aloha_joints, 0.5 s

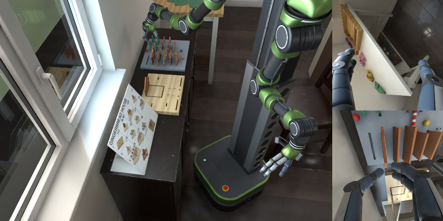R joints 83 32 54 33 -70 130, 215 -781 981, 3 21 -98, -81 58 10, 16, tips 0 -17 145, 12 16 147, -12 16 147. L joints 71 -24 137 0 -105 -71, 249 447 1100, 68 10 -73, -74 9 -67, 126, tips 0 75 145, 12 -74 147, -12 -74 147. Torso joints 826. Base. Camera 852 747 2161, -27 -59 -76, -88 47 -5
[1.238, -0.415, 2.389, 0.001, -1.838, -1.237, 1.00, 0.000, 0.075, 0.145, 0.012, -0.074, 0.147, -0.012, -0.074, 0.147, 1.447, 0.552, 0.950, 0.576, -1.228, 2.267, 0.12, 0.000, -0.017, 0.145, 0.012, 0.016, 0.147, -0.012, 0.016, 0.147, 0.826, 0.000, 0.000, 0.000]

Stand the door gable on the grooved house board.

[1.237, -0.416, 2.390, 0.001, -1.838, -1.237, 1.00, 0.000, 0.075, 0.145, 0.012, -0.074, 0.147, -0.012, -0.074, 0.147, 1.449, 0.555, 0.933, 0.576, -1.202, 2.266, 0.12, 0.000, -0.016, 0.145, 0.012, 0.015, 0.147, -0.012, 0.015, 0.147, 0.826, 0.000, 0.000, 0.001]
